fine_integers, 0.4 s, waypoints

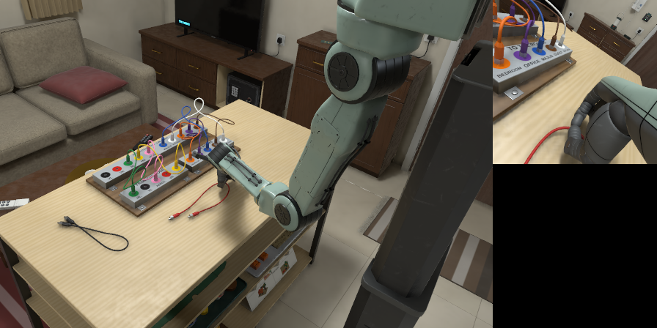R 548 -256 17, 14 -3 -99, 14 -99 5, 0, tips 23 45 129, 25 62 131, 8 54 76, -14 51 67. Base. Camera -118 680 931, 43 -69 -58, -81 -58 9
54819,-25582,1695,30884,2203,2167,0,2334,4537,12913,2516,6180,13110,849,5390,7573,-1356,5133,6731,0,0,0

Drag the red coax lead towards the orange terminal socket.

54824,-26237,386,30851,2353,2198,15,2234,5037,12614,2616,5580,12709,844,5393,7564,-1358,5137,6724,-11,0,-1
